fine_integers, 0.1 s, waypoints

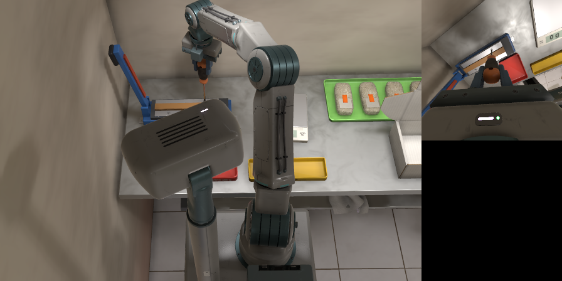R 595 170 1098, -2 2 -100, -42 -91 -1, 31. Base. Camera -448 110 2315, 54 2 -84, 0 -100 -3
59533,17007,109766,-30521,6765,373,3095,0,0,0

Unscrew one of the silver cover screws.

59592,16931,110852,-30381,7652,470,2154,1,0,3
